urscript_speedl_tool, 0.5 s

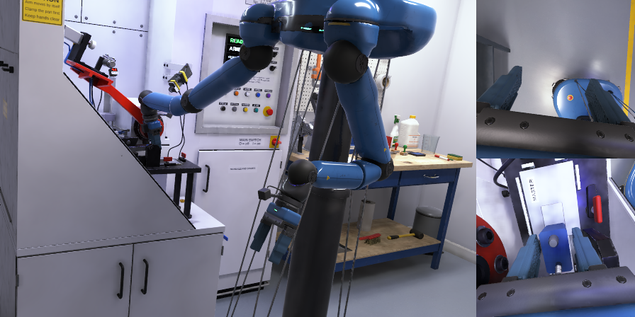R -330 427 2050, 22 97 13, 53 -1 -85, 48. L 124 470 1090, -33 90 -27, -40 12 91, 94. Base. Camera 1457, 2 21 98, 99 -11 0

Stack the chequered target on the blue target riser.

speedl(in_tool([0.019, 0.003, -0.097, 0.01, 0.00, -0.03]), a=5) # right
rq_move(126) # right
speedl(in_tool([0.000, 0.000, 0.000, 0.00, 0.00, 0.00]), a=5) # left
rq_move(0) # left
set_base([0.000, 0.000, 0.000])
